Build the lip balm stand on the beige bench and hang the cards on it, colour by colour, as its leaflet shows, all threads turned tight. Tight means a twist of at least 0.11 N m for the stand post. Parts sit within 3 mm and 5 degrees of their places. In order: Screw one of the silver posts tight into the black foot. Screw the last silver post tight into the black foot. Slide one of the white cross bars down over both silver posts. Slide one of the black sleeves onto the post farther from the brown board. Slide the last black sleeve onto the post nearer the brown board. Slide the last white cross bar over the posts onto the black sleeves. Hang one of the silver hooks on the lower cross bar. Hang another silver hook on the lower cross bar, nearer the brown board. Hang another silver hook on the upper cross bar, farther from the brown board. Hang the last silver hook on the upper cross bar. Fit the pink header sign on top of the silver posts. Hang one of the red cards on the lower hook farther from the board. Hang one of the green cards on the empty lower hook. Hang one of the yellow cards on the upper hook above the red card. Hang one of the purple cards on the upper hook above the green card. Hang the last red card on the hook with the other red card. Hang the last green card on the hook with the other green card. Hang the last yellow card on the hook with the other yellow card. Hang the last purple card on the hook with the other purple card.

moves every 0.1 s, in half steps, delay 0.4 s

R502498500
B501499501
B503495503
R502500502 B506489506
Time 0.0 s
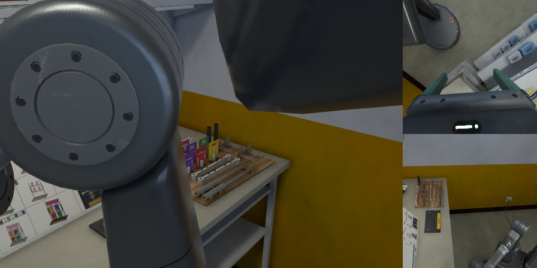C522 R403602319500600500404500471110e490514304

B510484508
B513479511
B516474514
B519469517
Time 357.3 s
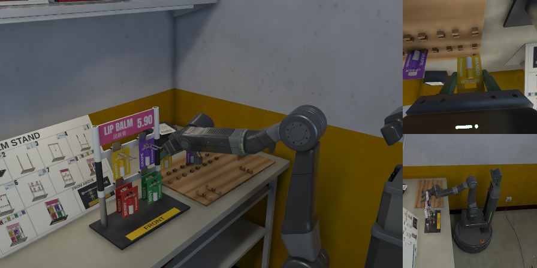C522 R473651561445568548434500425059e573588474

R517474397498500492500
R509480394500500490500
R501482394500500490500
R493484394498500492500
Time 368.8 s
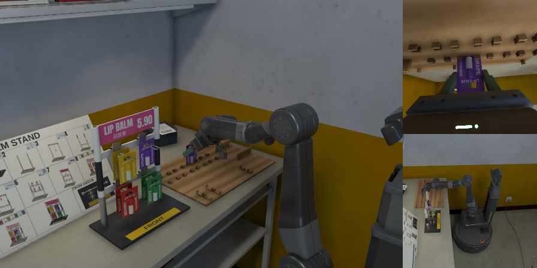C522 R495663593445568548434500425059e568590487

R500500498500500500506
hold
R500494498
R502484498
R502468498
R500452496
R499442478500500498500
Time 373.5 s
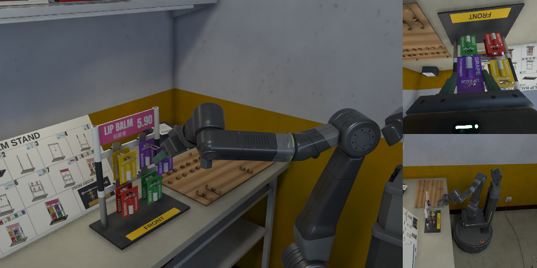C522 R478623499445568548434500425058e601589470

R473504525
R479504519
R486504514
hold
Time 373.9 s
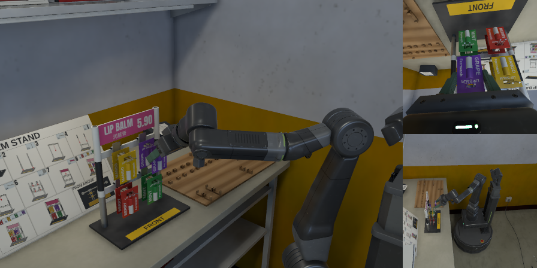C522 R472624504445567549434500425058e596588468

R498500502
hold
hold
hold
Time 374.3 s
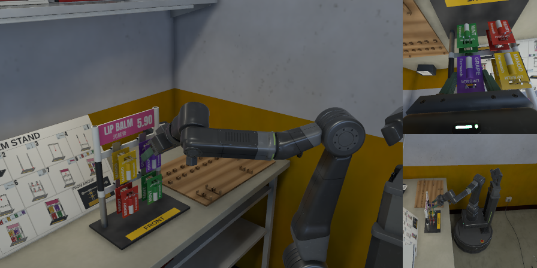C522 R468625508444567549434500425058e591588468

hold
hold
R502500500500500500510
hold
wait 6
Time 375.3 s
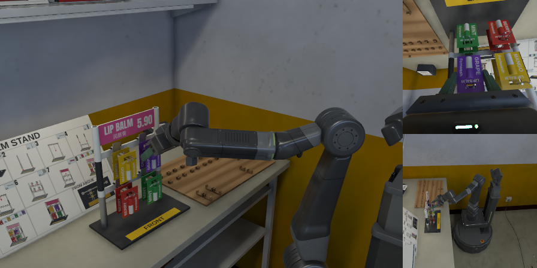C522 R468625508444567549434500425068e591588468

R506492494
R516482487
R533476471
R549474458
R564482444
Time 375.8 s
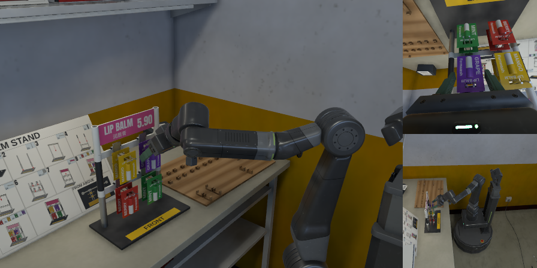C522 R468625508445567549434500425068e591588468

R572492438
R570496440
R562498446
R543500461
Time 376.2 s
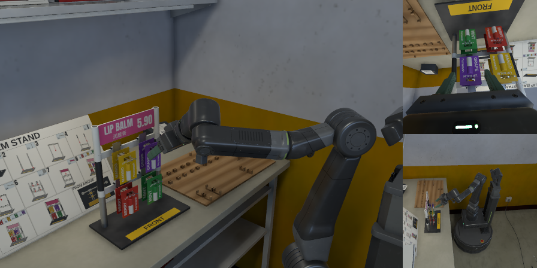C522 R476619500444567549434500425068e598588469

R527500477
hold
R502500498
hold
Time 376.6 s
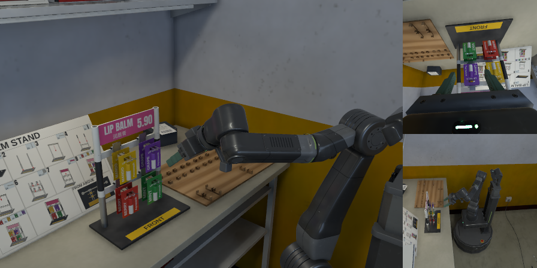C522 R491618488444567549434500425068e611591477

hold
hold
hold
hold
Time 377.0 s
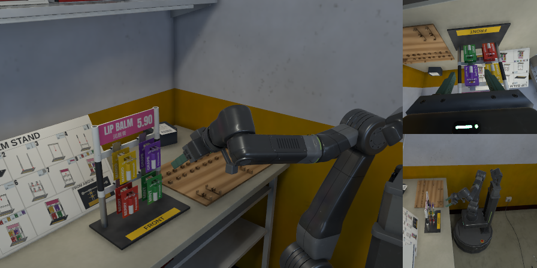C522 R493618486444567549434500425068e613592479

hold
hold
hold
hold
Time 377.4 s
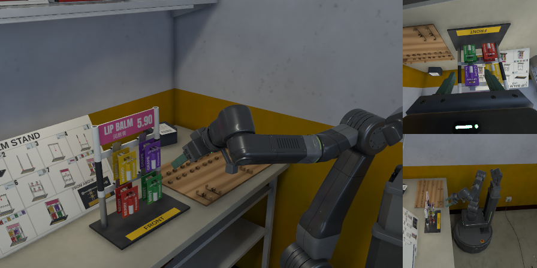C522 R493618486444567549434500425068e613592479

hold
hold
hold
hold
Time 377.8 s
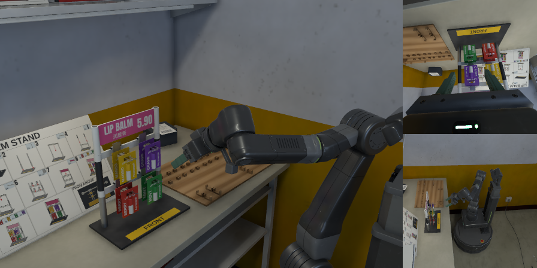C522 R493618486444567549434500425068e613592479

done
